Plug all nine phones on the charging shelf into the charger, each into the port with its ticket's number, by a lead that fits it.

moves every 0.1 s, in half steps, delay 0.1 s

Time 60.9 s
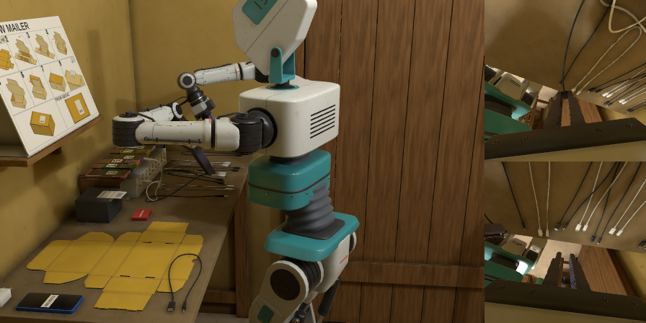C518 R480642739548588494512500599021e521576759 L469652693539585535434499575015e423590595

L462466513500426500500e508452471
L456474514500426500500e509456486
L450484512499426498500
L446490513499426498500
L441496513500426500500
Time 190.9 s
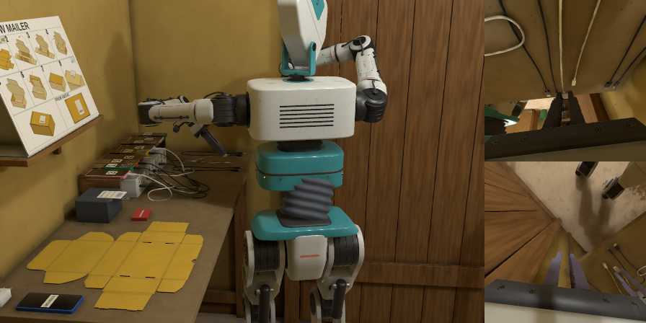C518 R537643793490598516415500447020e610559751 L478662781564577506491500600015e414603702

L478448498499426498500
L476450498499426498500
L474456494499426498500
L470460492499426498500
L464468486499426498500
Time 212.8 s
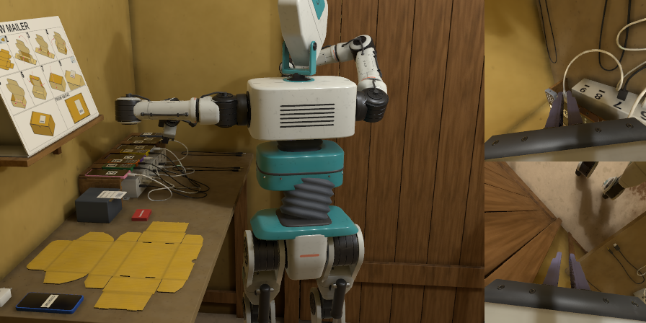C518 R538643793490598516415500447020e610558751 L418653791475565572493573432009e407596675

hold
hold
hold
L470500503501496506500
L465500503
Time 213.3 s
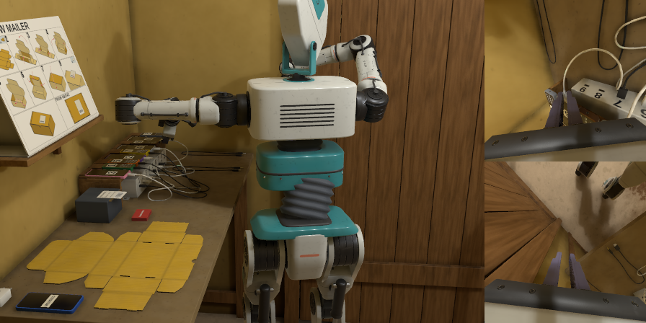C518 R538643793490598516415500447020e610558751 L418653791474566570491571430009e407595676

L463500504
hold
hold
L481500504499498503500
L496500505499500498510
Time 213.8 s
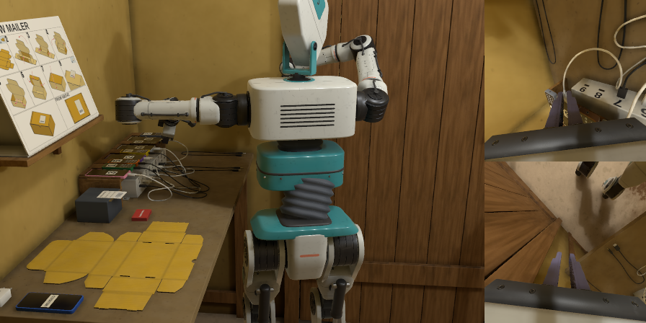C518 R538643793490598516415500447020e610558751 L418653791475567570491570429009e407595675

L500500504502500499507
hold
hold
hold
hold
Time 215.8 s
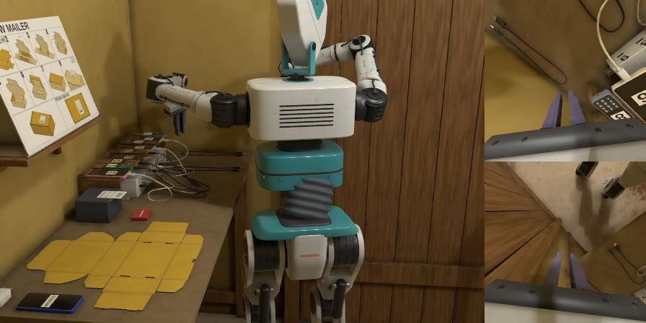C518 R538643793490598516415500447020e610558751 L430656824492593535420515442016e430588725

L497544523486534524500
L496530514493522516500
L497514506499510510500
hold
hold
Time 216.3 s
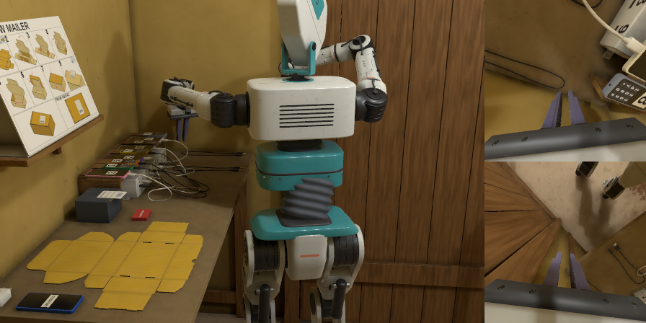C518 R538643793490598516415500447020e610558751 L430663827485594531410500457016e437591732

hold
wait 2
L500510500500494500500
L498520501500486500500
L498530501500480500500
L500536500500478500500
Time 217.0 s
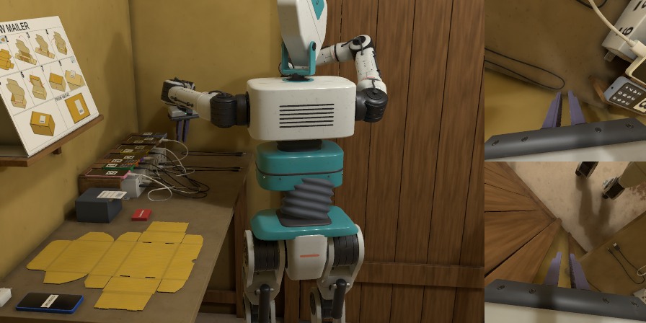C518 R538643793490598516415500447020e610558751 L430666827483594530413500451016e439593733

L500542500500482500500
L500546500500488500500
L500540500500494500500e511514508
L500528500
L498512501
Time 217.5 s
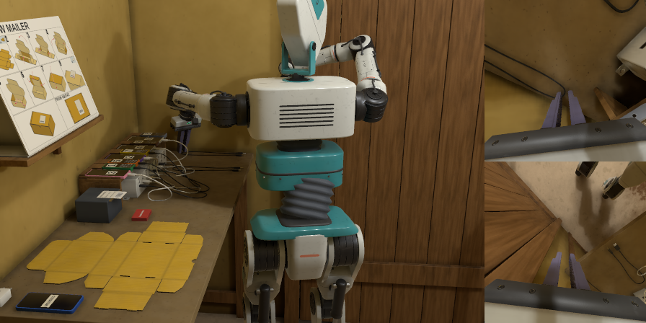C518 R538643793490598516415500447020e610558751 L430677827479594527420500440016e442598735

L500504500
L500504500500500500484
hold
hold
hold
hold
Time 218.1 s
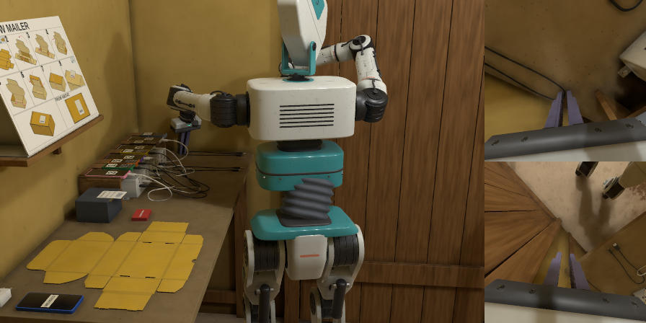C518 R538643793490598516415500447020e610558751 L430678827479594528420500440001e442598735

hold
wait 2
L504486491500496500500
L510468481500492500500
L511456471500488500500
L514456464500486500500
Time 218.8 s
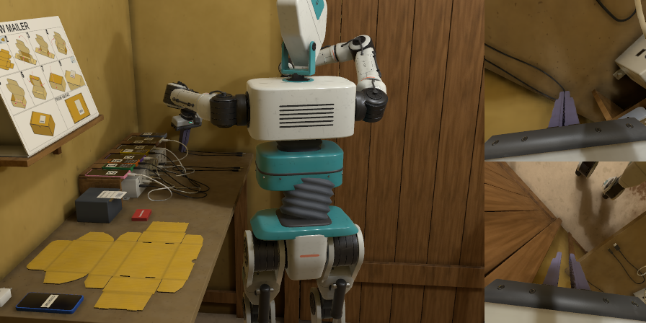C518 R538643793490598516415500447020e610558751 L432672823478594527423500436001e438593732

L514456464499484498500
L516456463499484498500
L516456463500486500500e483468482
L515456462498486501500e487464480
L515458462497484499500
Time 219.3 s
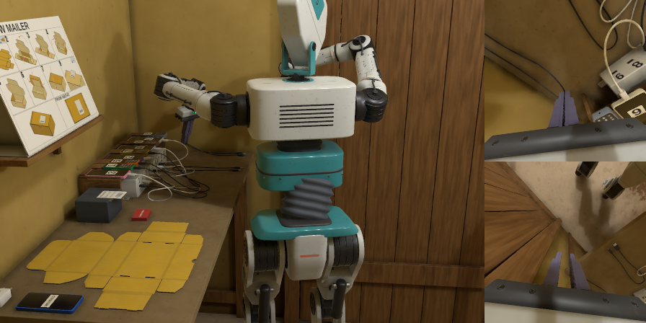C518 R538643793490598516415500447020e610558751 L436660813474594524433500425001e432584726

L516458463499484498500
L517458461500484500500
L519460457498482501500
L522468453497480499500
L524478450499478498500
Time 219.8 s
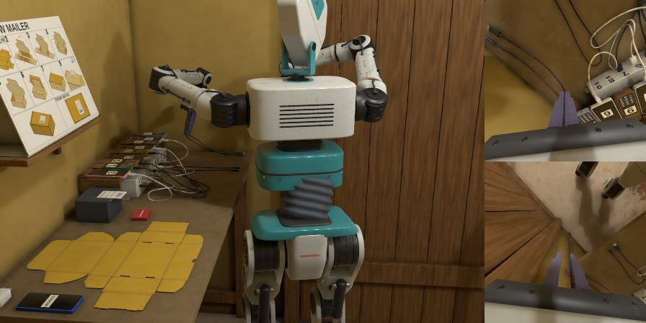C518 R538643793490598516415500447020e610558751 L441649801471594519447500415001e429578721

L526488444500476500500e492484486
L529496440498476501500e496484489
L530502439497474499500
L530506439499474498500
L527508437500474500500
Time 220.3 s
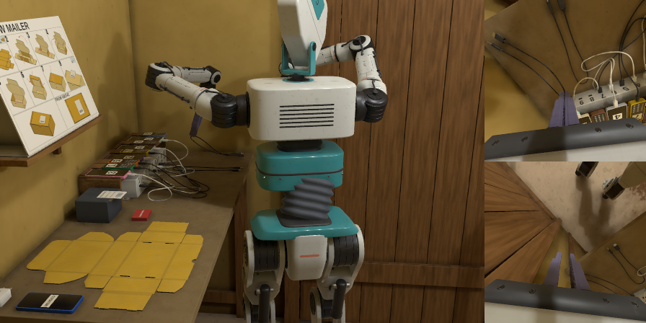C518 R538644793490598516415500447020e610558751 L449647785467594511469501405001e426575717

L524512436500474500500
L521516435497474499500
L517518436497474499500e491500489
L516520434499474498500e490500487
L516522434499474498500e487506485
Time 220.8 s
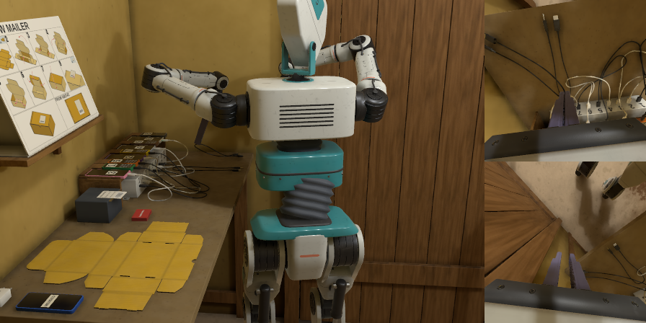C518 R538643793490598516415500447020e610558751 L454652767465594503493501400001e423576714

L514528435497474499500e490510490
L512534436498476501500e491512491
L512542440500478500500e492516493
L513554445500478500500e491522496
L511564450499480498500e497526502
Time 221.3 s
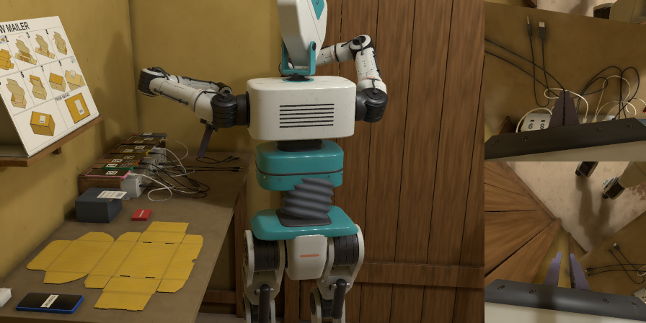C518 R538643793490598516415500447020e610558751 L458663750466594495516501401001e421580712

L510566456499484498500
L507554464500488500500
L504540475500490500500
L503522489
L503508496
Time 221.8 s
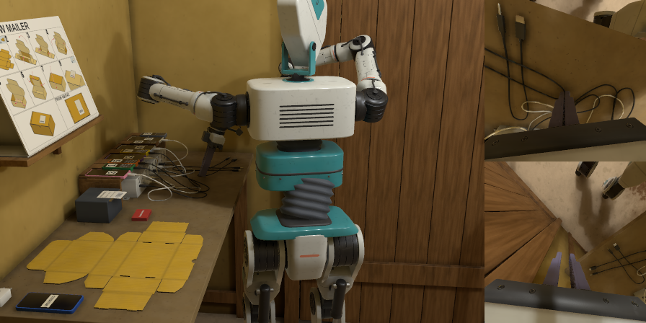C518 R538643793490598516415500447020e610558751 L459676741467594491527500404001e420586713

hold
hold
hold
hold
hold
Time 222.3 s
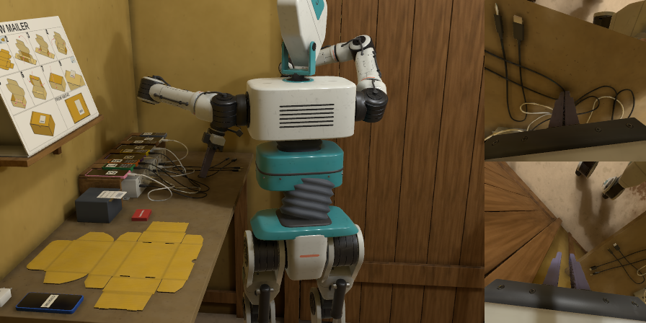C518 R538643793490598516415500447020e610558751 L459676741467594491526500404001e420586713

hold
hold
hold
hold
hold
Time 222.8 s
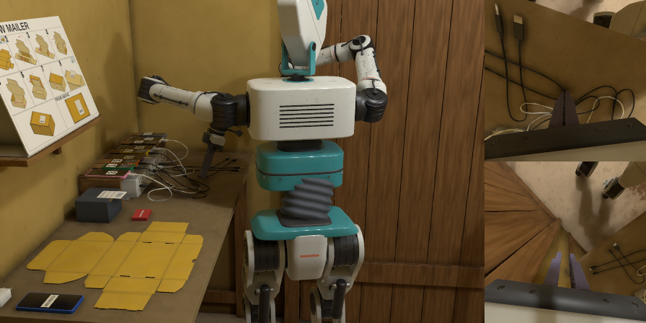C518 R538643793490598516415500447020e610558751 L459676741467594491526500404001e420586713

hold
hold
hold
hold
hold
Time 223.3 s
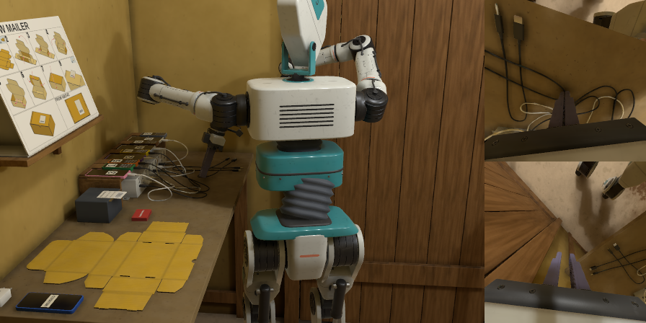C518 R538643793490598516415500447020e610558751 L459676741467594491526500404001e420586713

hold
L500500500500498500512
hold
hold
hold
L500496500500502500500
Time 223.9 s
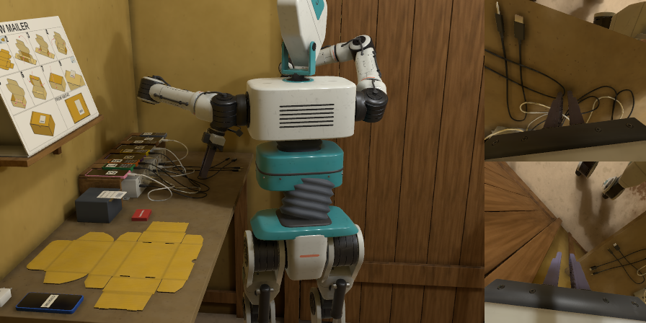C518 R538643793490598516415500447020e610558751 L459676741467594491527500404013e420586713

L498474501
L500446504500506500514
L506426515498528501500
L510416526499550503500e506458494
L516428541499562503500e509460500
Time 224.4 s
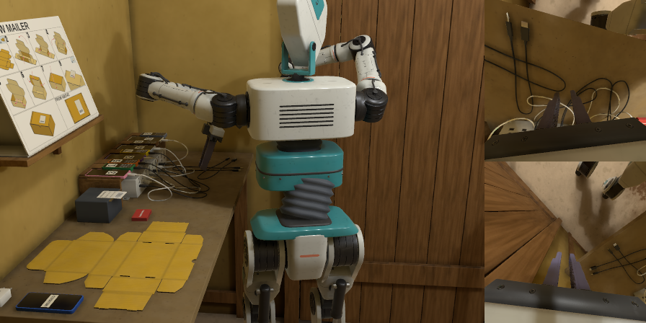C518 R537643793490598516415500447020e610558751 L460663744466594496512500401027e420579710

L522448552499570503500e510472506
L528468562499572503500e511482512
L533482571501572502500e512488514
L536492576501572502500
L540498579501572502500
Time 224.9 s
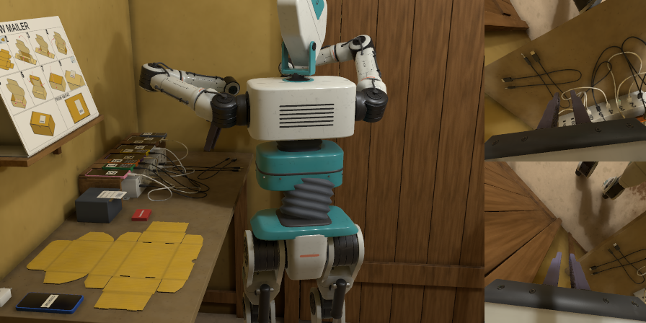C518 R538644793490598516415500447020e610558751 L468652760469593519447500415027e424575714

L542500579503572501500
L541500578503570501500
L540502576503570501500e506504510
L542502575503572501500e505504509
L542510571503572501500e503512510
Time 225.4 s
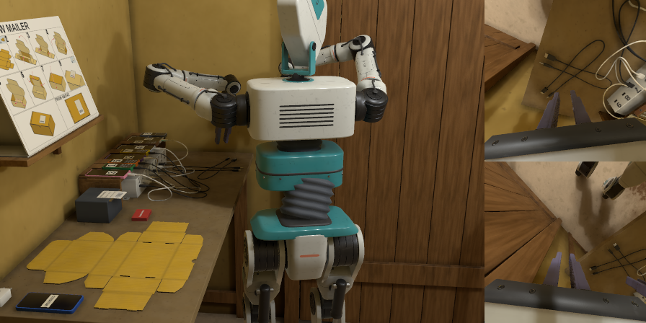C518 R537643793490598516415500447020e610558751 L479652782487592536406500467027e426576718

L539520565503572498500e500522509
L533534555503572498500e497528506
L527544540503568498500e500532509
L519542526502552499500
L512532514502534499500
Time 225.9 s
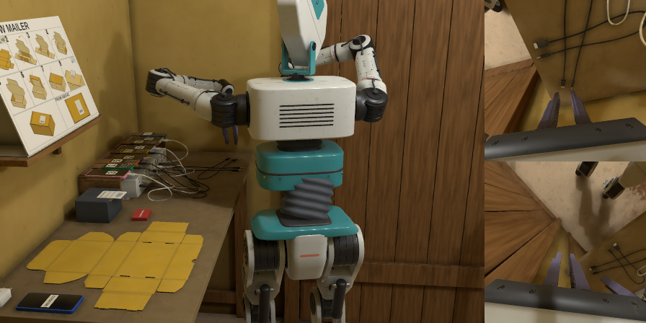C518 R537644793490598516415500447020e610558751 L489661797514592537406500535027e427583721

L506516506502518499500
hold
hold
hold
hold
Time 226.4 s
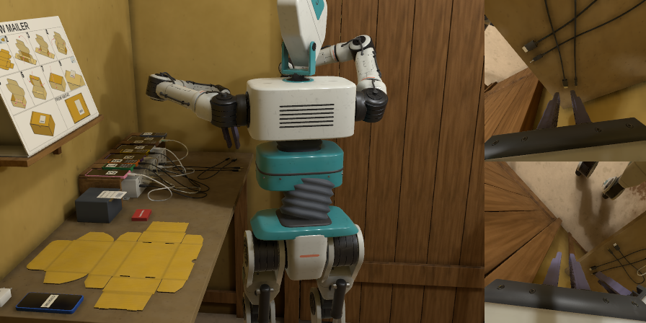C518 R538643793490598516415500447020e610558751 L490663798518591537410500543027e426585721

L501522502
L500542504500502500500
L500554504
L499556503
L500546500
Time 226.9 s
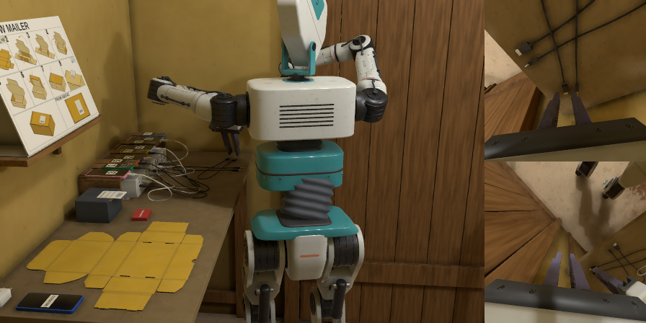C518 R538643793490598516415500447020e610558751 L490675799518591536410500543027e427590723

L500532500
L500516500
hold
hold
L499504498500500500473
Le500496500
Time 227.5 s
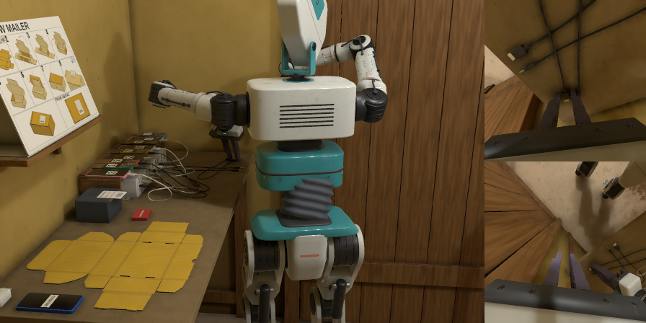C518 R538643793490598516415500447020e610558751 L490677799518591537410500543027e428592723

hold
hold
hold
hold
hold
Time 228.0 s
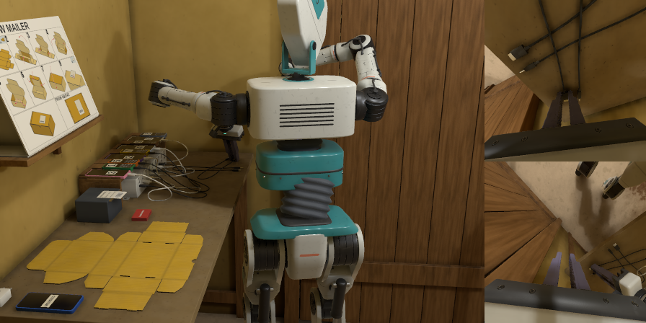C518 R538643793490598516415500447020e610558751 L490677799518591537410500544015e428591723

hold
L497478499498498501500
L493448499498492501500
L482420496500472500500
L469408490500450500500e491450480
